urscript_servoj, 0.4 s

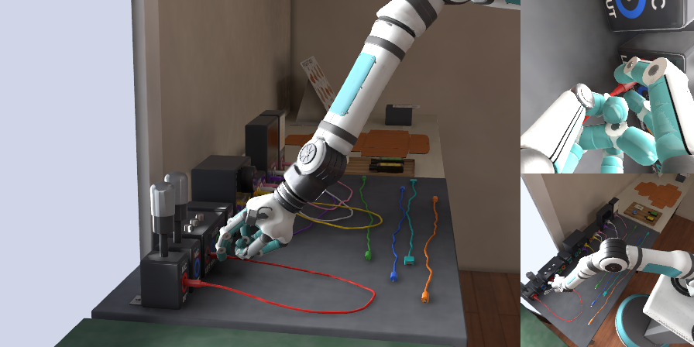R joints -31 72 77 78 -20 20, 729 307 35, 65 -1 -76, 23 -95 20, 24, tips 0 15 124, 24 -8 146, 15 22 146, 15 -12 102, 22 8 79. Torso joints 813. Base. Camera 407 1730 519, 18 -96 -21, -98 -19 0
servoj([-0.5441, 1.2499, 1.3440, 1.3559, -0.3531, 0.3520])
rq_move(216)
set_thumb([0.000, 0.015, 0.124])
set_index([0.024, -0.008, 0.146])
set_middle([0.015, 0.022, 0.146])
set_ring([0.015, -0.012, 0.102])
set_little([0.022, 0.008, 0.079])
set_torso([0.813])
set_base([0.000, 0.000, 0.0000])

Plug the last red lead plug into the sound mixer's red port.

servoj([-0.5439, 1.2503, 1.3431, 1.3589, -0.3524, 0.3487])
rq_move(213)
set_thumb([0.000, 0.028, 0.100])
set_index([0.010, -0.003, 0.146])
set_middle([0.007, 0.010, 0.147])
set_ring([0.012, -0.017, 0.094])
set_little([0.020, 0.007, 0.094])
set_base([0.000, 0.000, -0.0001])
